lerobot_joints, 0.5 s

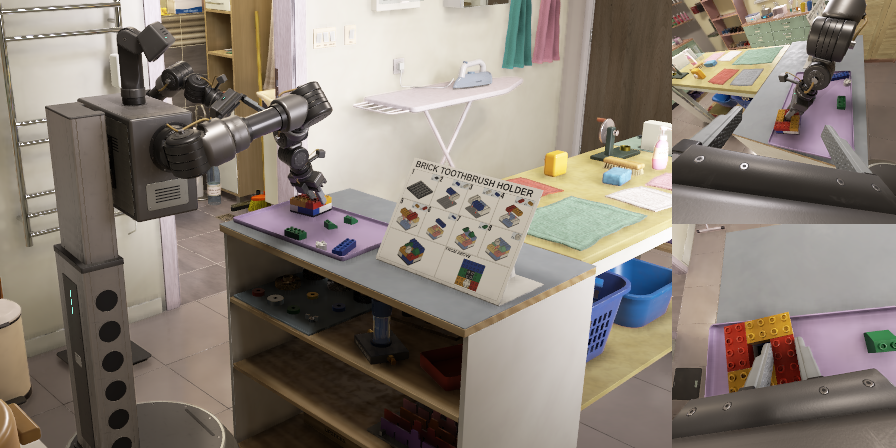R joints 104 3 -125 92 -45 -20 -18, 636 -17 52, 55 16 -82, 28 -96 0, 30. L joints 68 54 -36 132 -64 -4 -101, 506 167 291, 49 -75 -44, -85 -32 -42, 110. Torso joints 716. Base. Camera -842 -2090 870, 56 75 -33, 80 -60 0
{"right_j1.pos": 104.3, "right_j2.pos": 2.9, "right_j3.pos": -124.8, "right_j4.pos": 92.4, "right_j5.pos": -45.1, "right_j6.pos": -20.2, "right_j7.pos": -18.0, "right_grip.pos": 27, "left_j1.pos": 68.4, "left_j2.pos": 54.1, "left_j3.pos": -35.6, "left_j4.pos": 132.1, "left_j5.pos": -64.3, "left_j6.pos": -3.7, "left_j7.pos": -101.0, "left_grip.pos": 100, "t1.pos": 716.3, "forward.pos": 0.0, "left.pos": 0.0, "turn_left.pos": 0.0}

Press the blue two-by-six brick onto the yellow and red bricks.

{"right_j1.pos": 104.5, "right_j2.pos": 3.0, "right_j3.pos": -124.7, "right_j4.pos": 92.6, "right_j5.pos": -45.3, "right_j6.pos": -20.2, "right_j7.pos": -17.9, "right_grip.pos": 37, "left_j1.pos": 68.3, "left_j2.pos": 54.1, "left_j3.pos": -35.6, "left_j4.pos": 132.1, "left_j5.pos": -64.2, "left_j6.pos": -3.7, "left_j7.pos": -101.0, "left_grip.pos": 100, "t1.pos": 716.6, "forward.pos": -0.1, "left.pos": 0.0, "turn_left.pos": 0.0}
